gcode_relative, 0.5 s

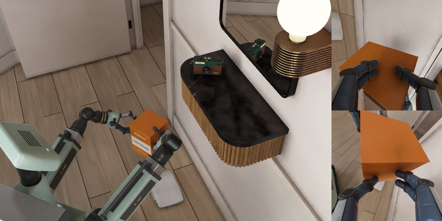R 539 -199 683, 51 50 -70, 85 -38 35, 36, tips 0 -27 146, 12 26 147, -12 26 147. L 591 -38 677, 50 -73 -47, 42 -27 87, 36, tips 0 27 145, 12 -26 147, -12 -26 147. Camera -592 -784 2146, 64 31 -71, 40 -91 -4

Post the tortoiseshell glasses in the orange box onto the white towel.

T1 G91 G1 X-0.6 Y0.0 Z-47.5 A0.0 B0.0 C0.0 S35.5
T1 M100 (thumb) 0.0 0.7 -1.4
T2 G91 G1 X0.5 Y-0.6 Z-47.7 A0.0 B0.0 C0.0 S40.3
